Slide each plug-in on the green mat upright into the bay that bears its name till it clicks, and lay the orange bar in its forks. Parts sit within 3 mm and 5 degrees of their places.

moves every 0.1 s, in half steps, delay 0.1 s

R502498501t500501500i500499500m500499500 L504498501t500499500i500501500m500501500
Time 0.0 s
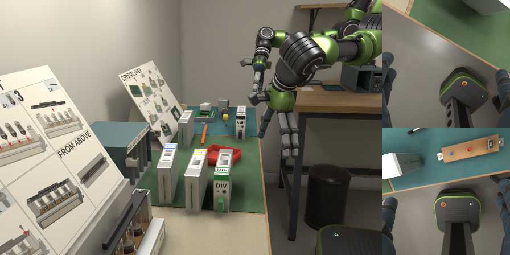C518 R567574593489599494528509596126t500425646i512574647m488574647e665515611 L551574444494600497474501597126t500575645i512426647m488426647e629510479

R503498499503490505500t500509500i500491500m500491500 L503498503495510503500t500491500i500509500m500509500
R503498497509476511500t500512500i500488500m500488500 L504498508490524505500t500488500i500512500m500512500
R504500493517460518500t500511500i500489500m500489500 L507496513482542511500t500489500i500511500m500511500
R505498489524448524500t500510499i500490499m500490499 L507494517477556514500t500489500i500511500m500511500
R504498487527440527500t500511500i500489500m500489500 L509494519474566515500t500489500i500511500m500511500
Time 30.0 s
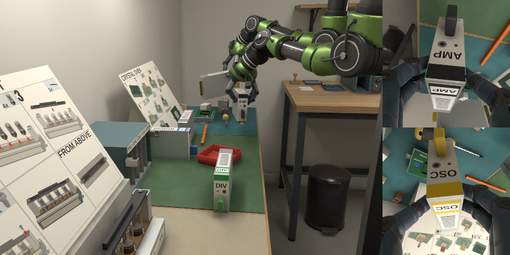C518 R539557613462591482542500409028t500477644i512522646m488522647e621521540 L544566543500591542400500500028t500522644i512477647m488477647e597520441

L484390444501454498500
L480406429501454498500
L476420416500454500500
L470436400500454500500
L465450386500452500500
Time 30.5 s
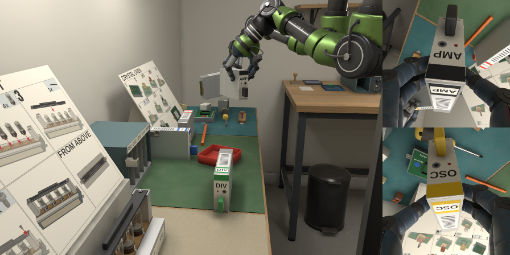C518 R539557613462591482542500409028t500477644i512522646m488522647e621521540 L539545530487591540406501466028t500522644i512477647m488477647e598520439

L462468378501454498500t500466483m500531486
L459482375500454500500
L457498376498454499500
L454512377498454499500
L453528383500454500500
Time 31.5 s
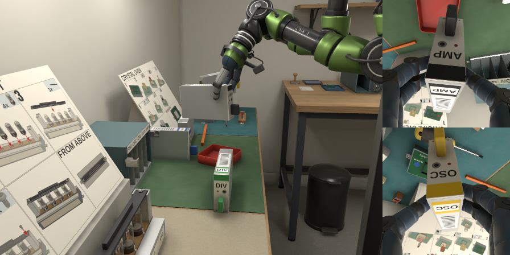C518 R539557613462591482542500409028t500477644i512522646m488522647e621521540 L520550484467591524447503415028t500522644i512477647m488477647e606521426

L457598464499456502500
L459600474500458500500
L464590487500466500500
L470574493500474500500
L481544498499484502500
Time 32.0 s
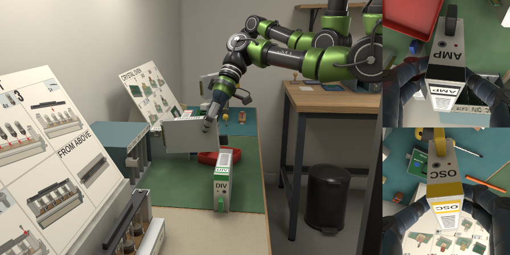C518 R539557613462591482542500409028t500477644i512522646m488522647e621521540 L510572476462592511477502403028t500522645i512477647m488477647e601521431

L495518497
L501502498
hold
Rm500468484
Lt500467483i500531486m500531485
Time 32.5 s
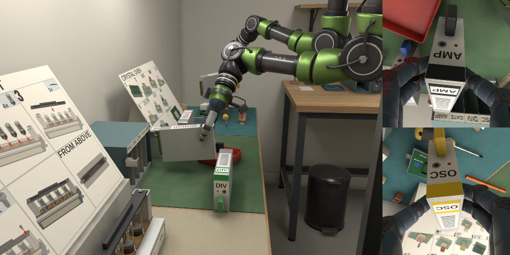C518 R539557613462591482542500409028t500477644i512522646m488522647e621521540 L508578476461592508484502401028t500522644i512477647m488477647e598521434

hold
L503498499
hold
L503498499
L503498499
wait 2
L497506496504502502500
L492516494504502500500
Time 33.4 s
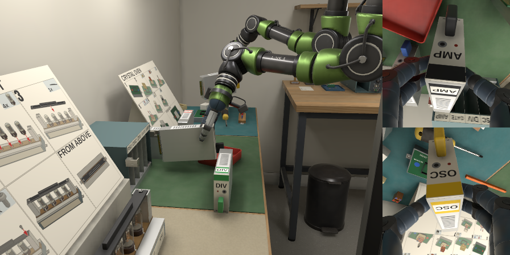C518 R539557613462591482542500409028t500477644i512522646m488522646e621521540 L507578477461592508484502401028t500523644i512477646m488477647e598521434

L486518493504502500500
L482512496
L480508500502502505500
L479510501503502508500
L479510501503500512500
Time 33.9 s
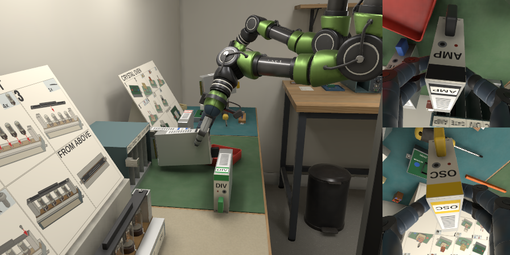C518 R539557613462591482542500409028t500477644i512522646m488522646e621521540 L503582476461591511482504402028t500523644i512477646m488477647e597521435

L479512501502500514500
L479510501502500514500
L479508503502500510500
L475502501501500507500
L472498502
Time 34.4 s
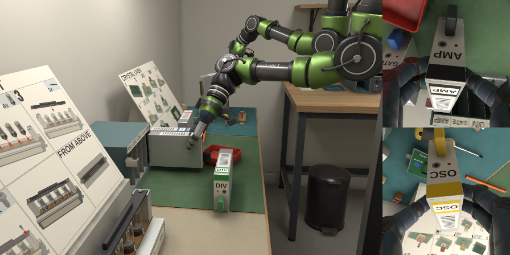C518 R539557613462591482542500409028t500477644i512522646m488522646e621521540 L498585477454588512482504402028t500523644i512477646m488477647e595521436

L466496502t500467484m500532484
L461496504
L451496506
L445498509
L438496509
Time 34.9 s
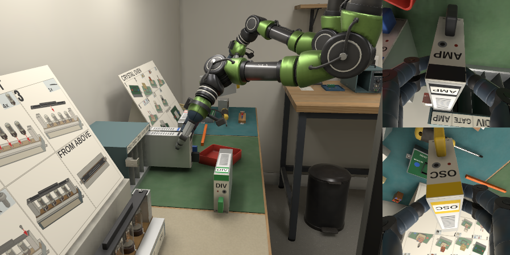C518 R539557613462591482542500409028t500477644i512522646m488522646e621521540 L489585479453588512482504402028t500523645i512478646m488478647e589520440

L440496509
Rt500532486 L458496505
hold
hold
hold
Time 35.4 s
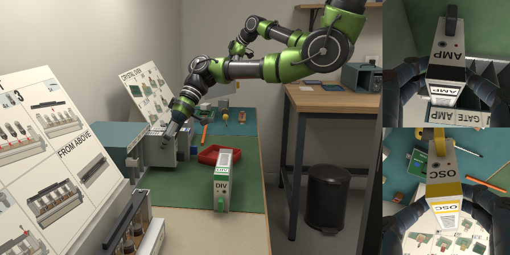C518 R539557613462591482542500409028t500476645i512522646m488522646e621521540 L479585480453588512482504402028t500523645i512478646m488478647e580517445

hold
L503496499
L503498499500500500500t500483494i500517494m500517494
Lt500500501i500501500m500501500
Lt500501500i500499500m500498500
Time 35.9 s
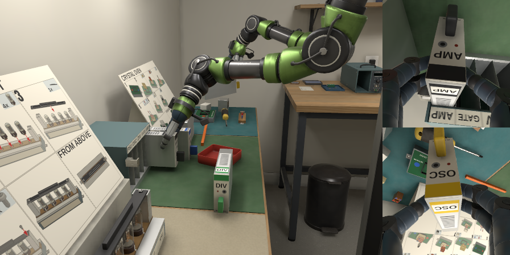C518 R539557613462591482542500409028t500476645i512521646m488521646e621521539 L479585480453588512482504402029t500524645i512478646m488478647e580517445

Lt500502500i500497500m500497500
Lt500502499i500496500m500496500
Lt500504500i500495500m500495500
Lt500504500
Li500498500
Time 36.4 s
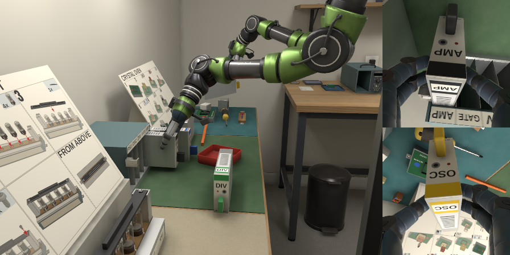C518 R539557613462591482542500409028t500476645i512521646m488521646e621521540 L479585480453588512482504402038t500528645i512472647m488472647e580517445

L505498498
L511498496
L529496494
L553494490
L570494482
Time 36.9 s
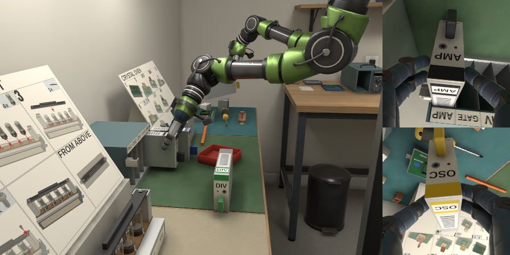C518 R539557613462591482542500409028t500476645i512521646m488521646e621521540 L482585480453588512482504402042t500530645i512471647m488471647e581518444

L575496476
L559500468498498499500
L533508463496498498500
L506514459496498500500
L491516463496498500500
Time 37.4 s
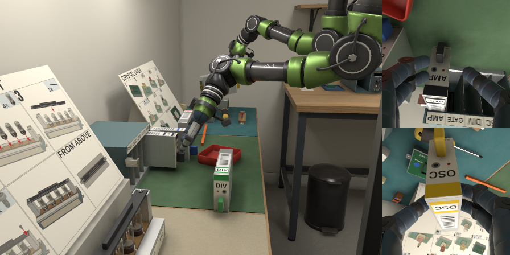C518 R540557613462591482542500409028t500476645i512521646m488521646e621521540 L494585474453588510483502402042t500530645i512471647m488470647e593520437

L477510474
L461504488498498499500
L449500500
L442498506
L439498507
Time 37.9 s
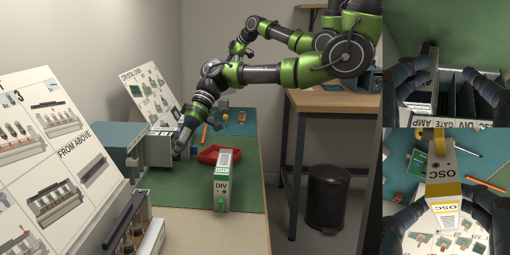C518 R539557613462591482542500409028t500476645i512521646m488521646e621521540 L487587470454588508484501401042t500530645i512471647m488471647e589520439

L438498509m500500499
L444498507
L454498505
L465498504
L470498503m500500501
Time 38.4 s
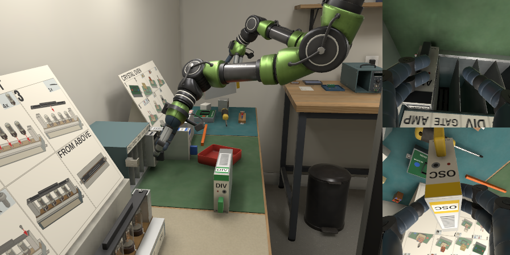C518 R539557613462591482542500409028t500476645i512521646m488521646e621521540 L474587472454588508484501401042t500530645i512471647m488471646e577517444

L470496503
L470496503
L470496503
Lm500500502
hold
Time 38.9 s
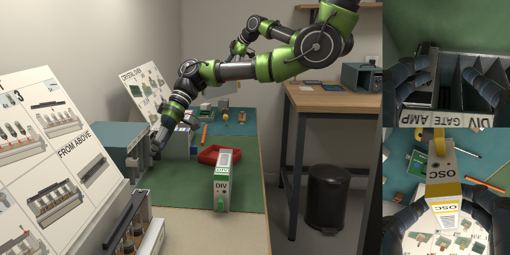C518 R540556613461591482542500409028t500476645i512521646m488521646e621521540 L472587472455589509482500402042t500530645i512471647m488471646e573515446

hold
hold
R500500496499508502500 L503490493500502504500t500505501i500495500m500495502
R502502490499518502500 L526484481499510502500t500513501i500487500m500484502
R509502482500530500500 L547480476499524502500t500513501i500487500m500481501
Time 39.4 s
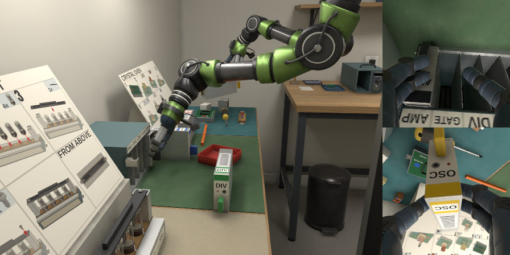C518 R540557613461590483540500408028t500476645i512521646m488521646e621521539 L472586472454588510480501402046t500532646i512469647m488469647e574515445

R516502476500536500500 L559484477498534499500t500509500m500488499
R524500472500540500500 L556484489500544500500m500497498
R524500472499542502500 L548486501500546500500m500502499
R521502474499542502500 L541490511500548500500i500499500
R516506475499542502500 L540492519498546499500m500501500
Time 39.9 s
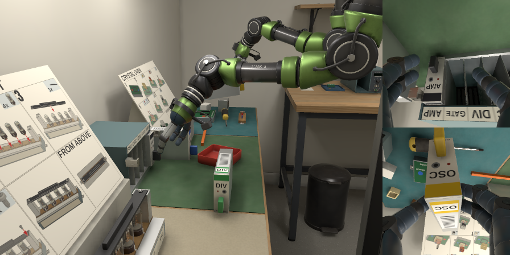C518 R543558608458591494513500401028t500476645i512521646m488521646e627520533 L483583470459589522453500412069t500544646i512458647m488456647e590520437

R514506476500542500500 L544492525498546499500
R515506474500542500500 L550490530498546499500
R516502475500540500500 L559488534500548500500
R517502477499538502500 L566486538500548500500
R515500483501534503500 L570486539500548500500
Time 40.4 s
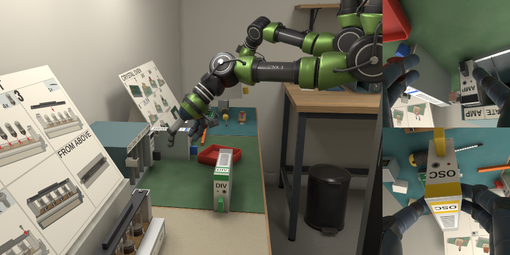C518 R546560603459591508481500402028t500476645i512521646m488521646e634519529 L493581477470589533425500434069t500544646i512458647m488457647e599521432

R511500485500528500500 L571484542500548500500
R506500492500516500500 L572486545500548500500
R503498495500508500500 L572486545500548500500
Rt500533484i500471487m500469484 L570486544501548498500
R503496499 L569484541499546497500
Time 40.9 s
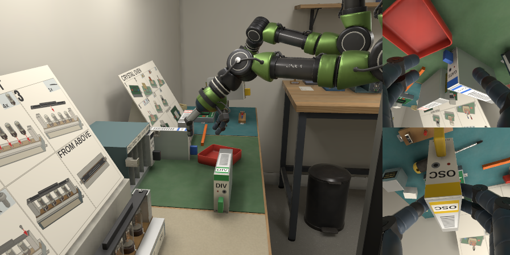C518 R547560601460591514466500406028t500476645i512521646m488521646e636519530 L509578487484590541406499465069t500544646i512458647m488457647e609521427

L567486540499546497500
L564486539500546500500
L558488536500546500500
L551488533501544498500
L541490526501540498500
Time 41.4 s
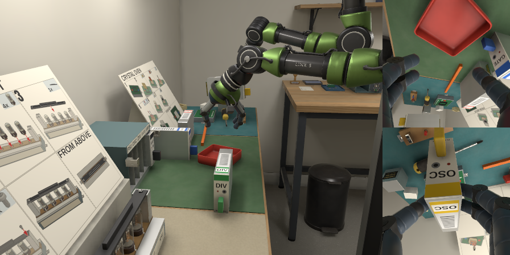C518 R548560601460591514466500406028t500476645i512521646m488521646e636519530 L523576495499590543400500500069t500544646i512458647m488457647e613520424

L529494518501532498500
L518496509500520500500
hold
hold
hold
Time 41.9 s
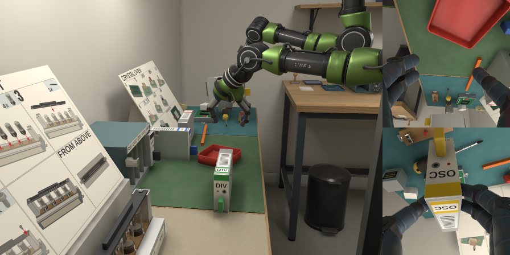C518 R547560601460591514466500406028t500476645i512521646m488521646e636519530 L528575498508590542402500518069t500544646i512458647m488457647e613520423

hold
hold
hold
R504498495
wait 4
R503496499 B500506500
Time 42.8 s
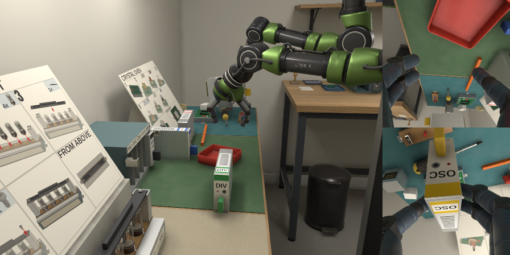C518 R548560601460591514466500406028t500476645i512521646m488521646e636519530 L528575498508590542402500518069t500544646i512458647m488457647e613520423

B500515500
B500526500
B500536500
B500546500
B500554500
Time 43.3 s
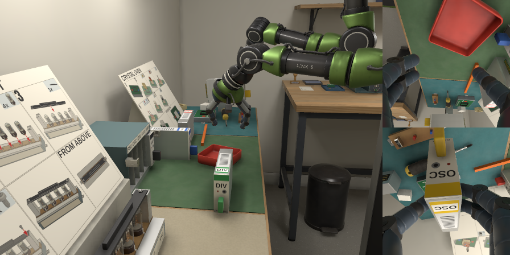C518 R547561595460591514466499406028t500476645i512521646m488521646e635519520 L527575492508591542402500518069t500544646i512458647m488457647e612520414

B500560500
B499564500
B499566500
B500566500
B500564500
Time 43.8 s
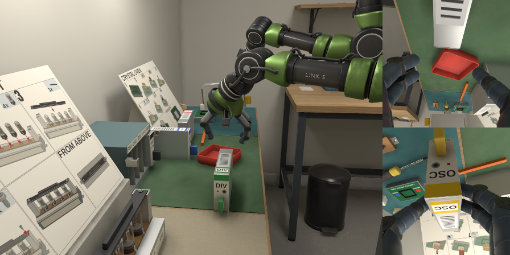C518 R541560560460591514466500406028t500476645i512521646m488521646e629519489 L522575458508590542402500518069t500544646i512458647m488457647e606520383

B500561500
B500556500
B500549500
B499540500
B499530500
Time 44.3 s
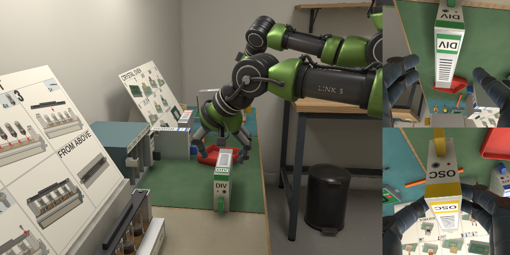C518 R536560529460591514466500406028t500476645i512521646m488521646e624519459 L516575427508590542402500518069t500544646i512458647m488457647e601520352

B500519500
B500509500
hold
hold
hold
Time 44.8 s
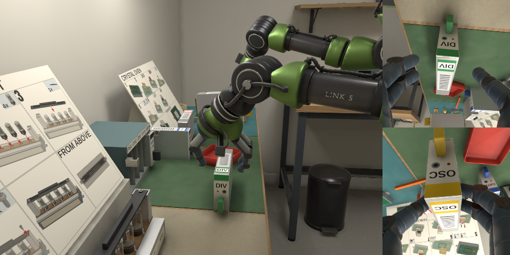C518 R535560520460591514466500406028t500476645i512521646m488521646e623519449 L515575418508590542402500518069t500544646i512458647m488457647e600520343

hold
hold
L504522506t500497500i500503500m500503500
L506544520t500496500i500505500m500505500
L510558531t500496500
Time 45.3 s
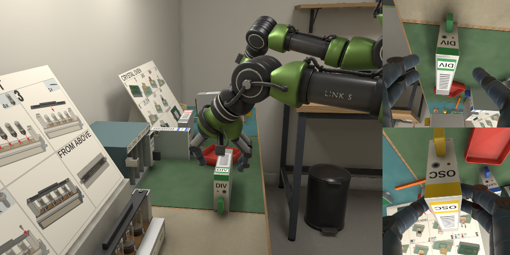C518 R535560520460591514466500406028t500476645i512521646m488521646e623519450 L515575419508590542402500518069t500543646i512458647m488457647e599520343

L509556533t500495500i500505500m500505500
L508548526t500495500i500505500m500505500
L507540519t500495500i500505500m500505500
L504524511t500495500i500505500m500505500
Lt500495500i500505500m500505500
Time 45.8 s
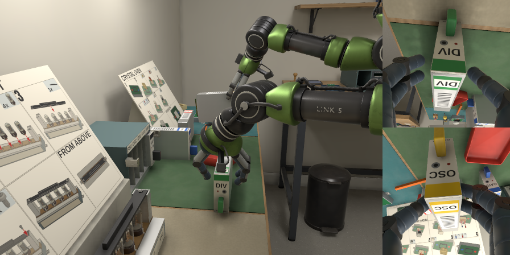C518 R535560521460591514466500406028t500476645i512521646m488521646e623519449 L516587425508590542402500518054t500536646i512465647m488464647e596521345

Lt500494500i500505500m500505500
Lt500494500i500506500m500505500
Lt500494500i500506500m500506500
Lt500494500i500506500m500506500
Lt500494500i500506500m500506500
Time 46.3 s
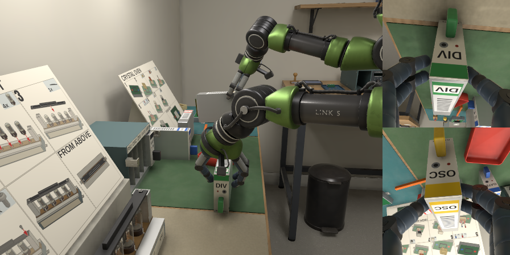C518 R535560521460591514466500406028t500476645i512521646m488521646e623519449 L516589426508590542402500518039t500528646i512473647m488471647e595521346

Lt500499500i500506500m500506500
L504500497i500501500m500506500
Lt500497499i500502499m500501499
Lt500482494i500512496m500510497
Ri500472488 Lt500468486i500522492m500520492
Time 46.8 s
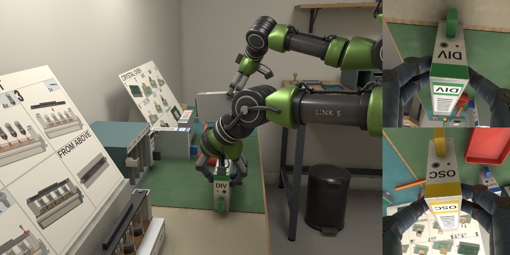C518 R535560521460591514466500406028t500476645i512521646m488521646e623519449 L517589426508590542402500518032t500527646i512477647m488477647e595521345

Lt500461479i500529487m500529488
R501494494 L502494496t500463480i500530487m500529487
R495480478 L502470492499494502500t500465481
R486466456501498503500 L501444483499486502500
R473460425500496504500 L501430465502474501500m500530487
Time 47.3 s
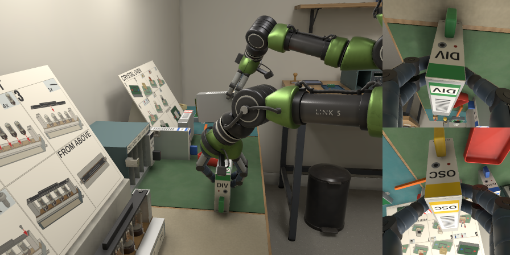C518 R534560520460591514466500406028t500476645i512521646m488521646e623519450 L517588425508591542401500517028t500522645i512477647m488477647e596521345

R465464402500494504500 L501432447502464501500
R458476387500492504500 L501446432502458501500
R456488382500492504500 L500458425502454501500
R454498381499492506500 L499472422502454501500
R452506380499492506500 L498480420502454501500
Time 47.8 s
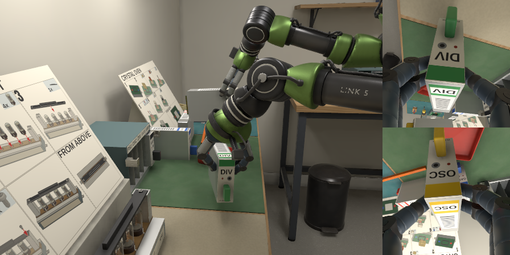C518 R526554500458590513469500405028t500476645i512521646m488521646e626519455 L516575414496590542400500491028t500522644i512477646m488477647e604519339

R454512381499490506500 L500484416502454501500
R454520381499490506500 L499484413502454501500
R456530382499490506500 L500484411502456501500
R456538387499490506500 L500484411501456503500
R459548390499490506500 L501484408501454503500
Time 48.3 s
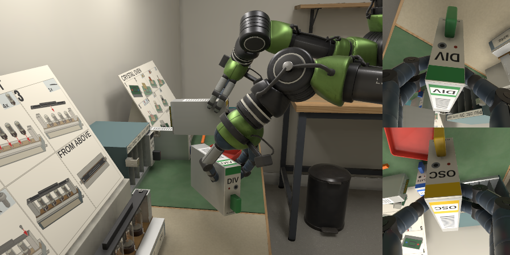C518 R515557474454588511475499403028t500476645i512521646m488521646e622520461 L515571396481590539410500457028t500522644i512477646m488477647e614516335

R458556396499492506500 L500482407501454503500
R460564406497492505500 L499482404502454501500
R460568420497492505500 L499482404500456500500
R465566439498492504500 L499482404500456500500
R470558461498494504500 L500484407499458502500
